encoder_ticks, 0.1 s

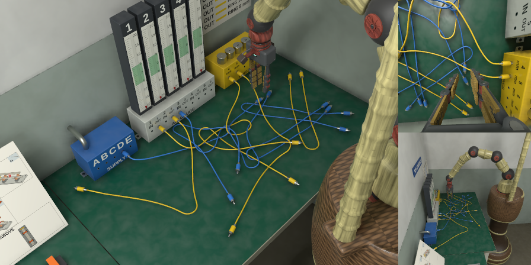R joints -4 41 31 73 -6 33 80, 681 34 85, 2 -5 -100, 95 33 0, 32. Torso joints 334. Base. Camera -404 604 1186, 64 -19 -74, -35 -93 -6
2000,2515,2401,2883,1984,2427,2957,32,334,0,0,2048

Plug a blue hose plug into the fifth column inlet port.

2000,2517,2403,2884,1983,2422,2956,32,334,0,0,2048
